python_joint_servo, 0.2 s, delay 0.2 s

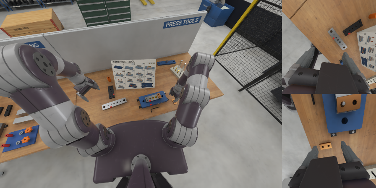R joints 25 55 7 106 2 11 -131, 401 -344 76, 0 1 -100, 97 24 0, 78. L joints 20 9 11 120 0 40 35, 358 295 313, 1 0 -100, 82 -58 0, 94. Torso joints 853. Base. Camera 9 -7 863, 50 -4 -86, -9 -100 0
right.servo_j([0.431, 0.964, 0.130, 1.854, 0.041, 0.192, -2.280])
right.gripper.move(0.078)
left.servo_j([0.347, 0.158, 0.191, 2.091, -0.001, 0.692, 0.610])
left.gripper.move(0.094)
torso.move(0.853)
base.move(0.000, 0.000, 0.000)

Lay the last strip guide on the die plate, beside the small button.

right.servo_j([0.514, 1.033, 0.139, 1.792, -0.002, 0.174, -2.330])
left.servo_j([0.347, 0.159, 0.191, 2.091, -0.002, 0.692, 0.612])
